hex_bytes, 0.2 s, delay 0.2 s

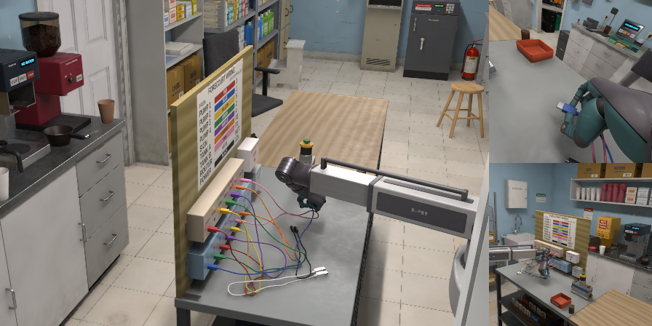R 255 968 1839, -6 94 32, 99 3 11, 0, tips 18 35 104, 20 59 104, 7 33 70, -8 29 64, -17 31 56. Base. Camera 1028, 1 40 92, 100 -2 0

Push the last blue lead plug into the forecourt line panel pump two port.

6D06BC6A687F8276C4FFF80A8347E080C7D87DA800800800800800800800800800800800800
